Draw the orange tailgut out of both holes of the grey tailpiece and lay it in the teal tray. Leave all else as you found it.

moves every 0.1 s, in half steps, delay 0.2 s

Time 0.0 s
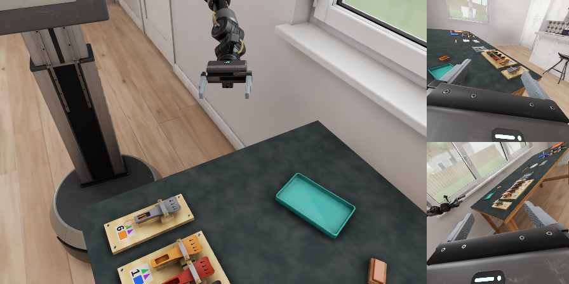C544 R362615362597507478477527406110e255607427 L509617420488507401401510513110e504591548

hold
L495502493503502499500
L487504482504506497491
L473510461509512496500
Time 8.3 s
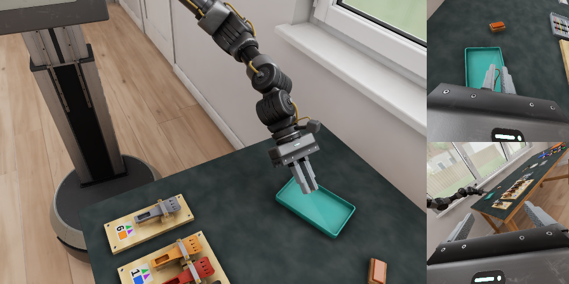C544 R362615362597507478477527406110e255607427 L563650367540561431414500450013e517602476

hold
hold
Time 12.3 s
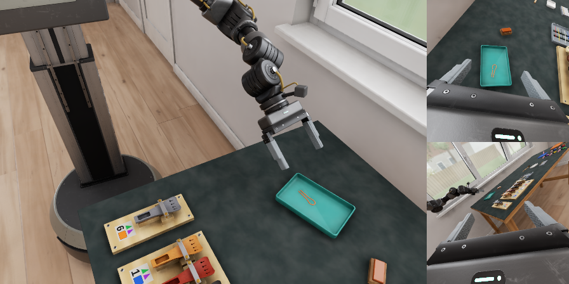C544 R362615362597507478477527406110e255607427 L557635381546560435418500442110e521599493

done
